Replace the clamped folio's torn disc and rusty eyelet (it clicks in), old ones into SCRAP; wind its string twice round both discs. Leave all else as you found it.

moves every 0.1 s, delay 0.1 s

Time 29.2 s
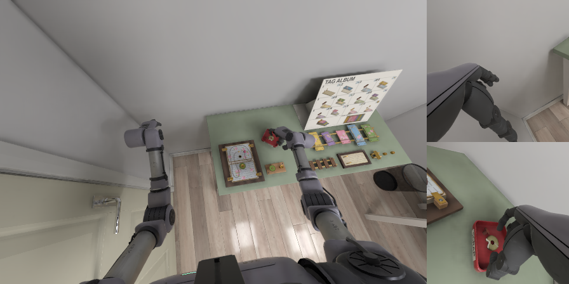C569 R598714334501600501453500588028t515517609i524576610m505543574r489540566l473538559e598642235 L424678328500600500517500401096t515512623i526395624m505394625r484394622l460398603e452647230

R491497451500481501500
R491496451500481501500
R491497452499482501500
R492498457499484501500
R494500464499487501500
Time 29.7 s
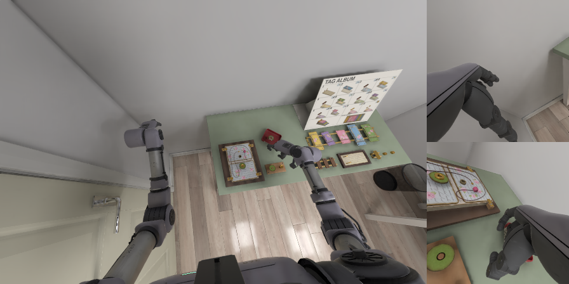C569 R594712310501600500428500569028t515517609i524576610m505543574r489540566l473538559e611638217 L424678328500600500517500401096t515512623i526395624m505394625r484394622l460398603e452647230

R495504471500490500500
R496507477500493500500
R496510480499496501500
R498511485499498501500
R498510489
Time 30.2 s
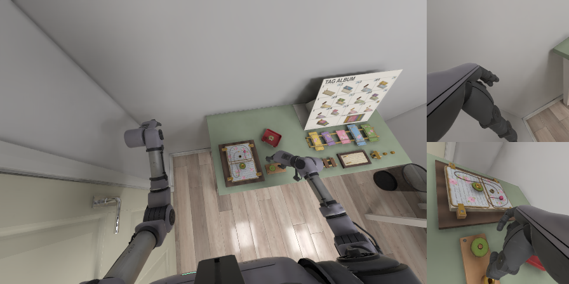C569 R592715296500600500419500558028t515517609i524576610m505543574r489540566l473538559e613636209 L424678328500600500517500401096t515512623i526395624m505394625r484394622l460398603e452647230

R499506494
R500502497500500500500
R500500500
hold
hold
R501503500
